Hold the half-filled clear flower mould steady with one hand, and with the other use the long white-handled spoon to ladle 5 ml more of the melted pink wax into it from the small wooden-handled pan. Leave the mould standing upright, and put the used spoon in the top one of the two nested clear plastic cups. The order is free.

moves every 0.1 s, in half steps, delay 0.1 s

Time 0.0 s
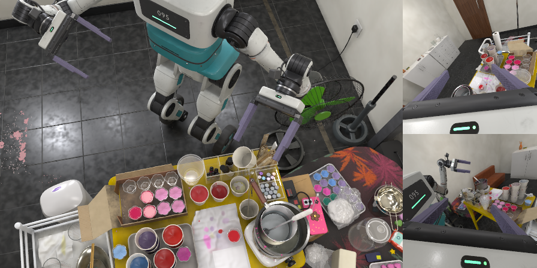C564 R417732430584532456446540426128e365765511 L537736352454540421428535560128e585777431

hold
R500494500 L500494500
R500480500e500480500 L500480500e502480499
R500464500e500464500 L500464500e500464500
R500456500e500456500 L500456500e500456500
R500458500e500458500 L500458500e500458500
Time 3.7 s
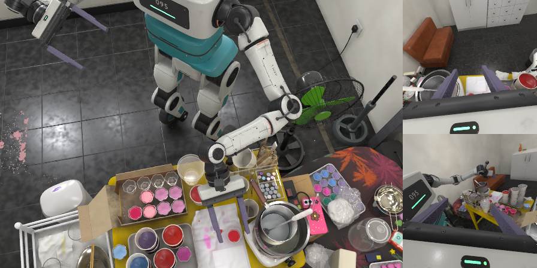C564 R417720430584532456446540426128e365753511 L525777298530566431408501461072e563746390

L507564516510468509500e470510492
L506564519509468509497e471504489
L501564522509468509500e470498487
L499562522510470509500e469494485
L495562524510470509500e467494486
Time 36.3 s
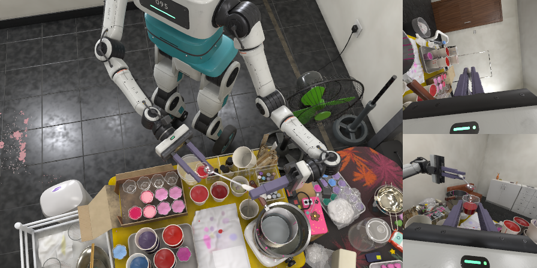C564 R503776346569514429428500430043e417756457 L536761325407502462497400502009e560774414

hold
hold
hold
hold
hold
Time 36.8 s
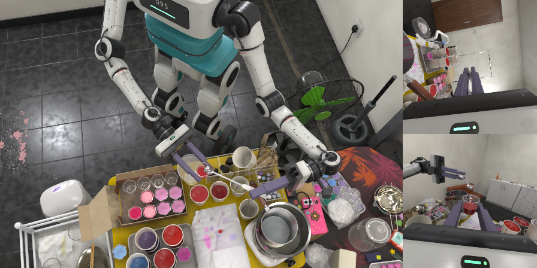C564 R503776346569514429428500430043e417756457 L536761325407502462497400502009e560774414

hold
hold
hold
hold
hold
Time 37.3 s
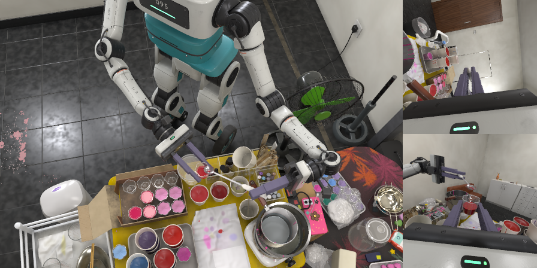C564 R503776346569514429428500430043e417756457 L536761325407502462497400502009e560774414

hold
hold
hold
hold
hold
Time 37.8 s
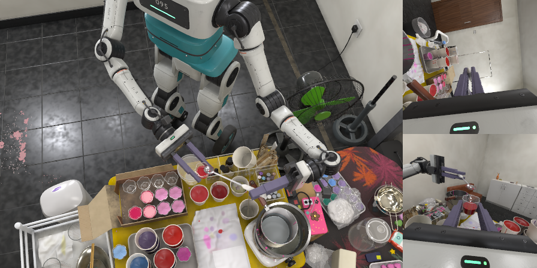C564 R503776346569514429428500430043e417756457 L536761325407502462497400502009e560774414

hold
hold
hold
hold
hold
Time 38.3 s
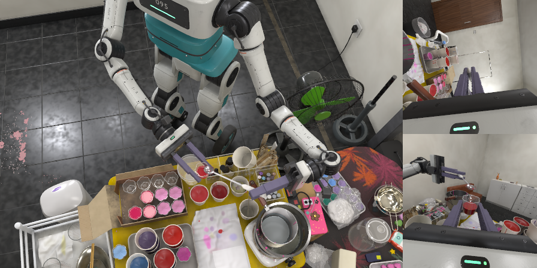C564 R503776346569514429428500430043e417756457 L536761325407502462497400502009e560774414

hold
hold
hold
hold
hold
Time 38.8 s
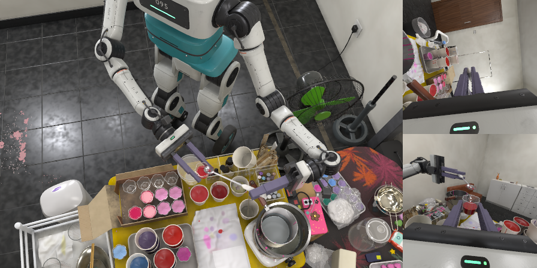C564 R503776346569514429428500430043e417756457 L536761325407502462497400502009e560774414

L498492501497500493500
L495484502492500486500
L494468505486500473500
L488456508478500461500
L475448513474500452500
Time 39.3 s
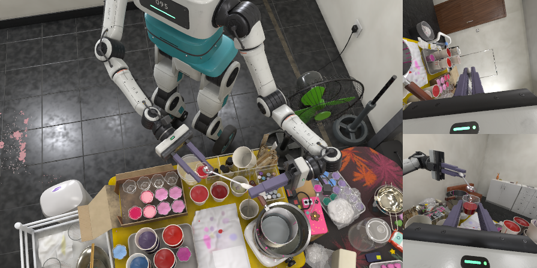C564 R503776346569514429428500430043e417756457 L534754326409517461477404512009e564773414

L464446518473500449500e520486495
L458446523473500449500e520482491
L456444524473500449500e525474487
L458448523474502452500
L463454521478502460500
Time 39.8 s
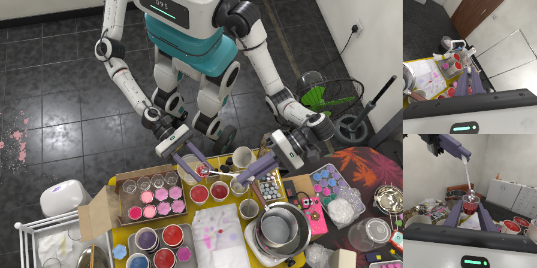C564 R503776346569514429428500430043e417756457 L523740332426548452434433534009e571766411

L473468514483500472500
L484480509488500483500
L493490503495502494500
L496496502499502498500
hold
